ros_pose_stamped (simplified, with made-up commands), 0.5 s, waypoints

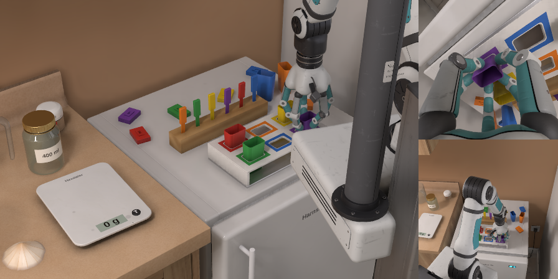R 473 45 79, -2 -1 -100, 93 38 -2, 32, tips 0 -24 146, 31 -11 147, 14 20 146, -14 20 146, -31 -10 147. Base. Camera -811 638 1001, 79 -22 -57, -27 -96 -1
pose: {position: {x: 0.4734, y: 0.0452, z: 0.0793}, orientation: {x: -0.557, y: -0.830, z: 0.010, w: 0.005}}
gripper: {position: 0.0322}
thumb: {thumb_x: 0.0000, thumb_y: -0.0237, thumb_z: 0.1464}
index: {index_x: 0.0306, index_y: -0.0108, index_z: 0.1469}
middle: {middle_x: 0.0144, middle_y: 0.0198, middle_z: 0.1464}
ring: {ring_x: -0.0137, ring_y: 0.0199, ring_z: 0.1462}
little: {little_x: -0.0309, little_y: -0.0104, little_z: 0.1468}
base: {forward: 0.0000, left: 0.0000, turn_left: 0.000}

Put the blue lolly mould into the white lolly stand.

pose: {position: {x: 0.5040, y: 0.0473, z: 0.1308}, orientation: {x: -0.442, y: -0.897, z: 0.007, w: 0.006}}
gripper: {position: 0.0604}
thumb: {thumb_x: 0.0000, thumb_y: -0.0377, thumb_z: 0.1465}
index: {index_x: 0.0404, index_y: -0.0130, index_z: 0.1470}
middle: {middle_x: 0.0221, middle_y: 0.0301, middle_z: 0.1463}
ring: {ring_x: -0.0220, ring_y: 0.0301, ring_z: 0.1461}
little: {little_x: -0.0409, little_y: -0.0134, little_z: 0.1469}
base: {forward: -0.0001, left: 0.0000, turn_left: 0.000}
